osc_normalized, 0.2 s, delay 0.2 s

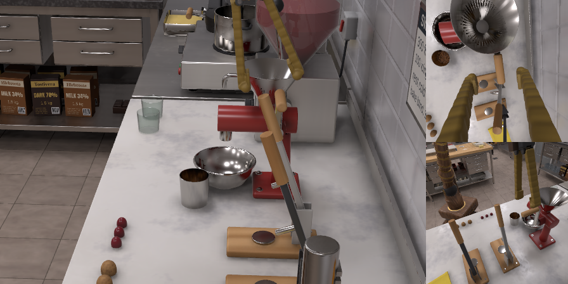R 860 -384 348, 20 -19 -96, 68 -68 28, 91. Camera -217 -1344 875, 62 66 -43, 73 -68 1

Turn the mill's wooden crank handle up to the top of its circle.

[-0.021, 0.022, 0.073, -0.003, -0.004, 0.000, -1.00]
